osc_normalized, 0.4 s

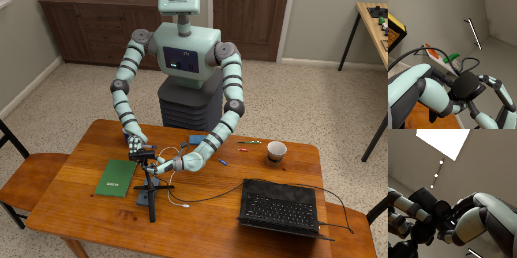R 688 54 319, 90 45 1, -2 1 100, 28, tips 13 16 104, 18 57 105, 4 57 105. L 680 87 286, -4 -99 10, -100 4 0, 17, tips 13 -18 104, 13 -58 105, 5 -38 53. Base. Camera 1270 565 1151, -66 -29 -69, -37 93 -4

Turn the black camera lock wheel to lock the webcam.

[0.000, 0.000, 0.000, 0.000, 0.000, 0.000, 0.67, 0.000, 0.000, 0.000, 0.000, 0.000, 0.000, 0.000, 0.000, 0.000, 0.001, -0.001, -0.003, -0.004, -0.002, -0.007, 0.56, -0.007, 0.090, 0.019, -0.011, -0.096, 0.025, 0.000, 0.000, 0.000, 0.000, 0.000, 0.000]
